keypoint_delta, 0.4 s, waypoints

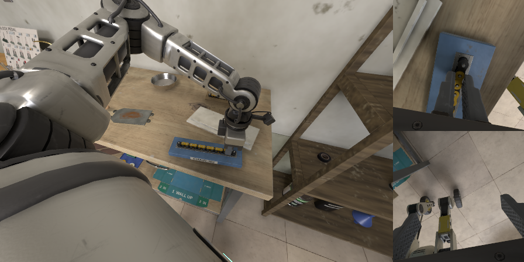R 426 193 6, 0 100 0, 78 0 -63, 110. L 107 382 267, 0 100 0, -19 0 -98, 11. Base. Head 39 48. Camera 429, 0 74 67, 100 0 0

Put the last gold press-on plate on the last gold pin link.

R500500500 L500500501497501485503500515 B500500500
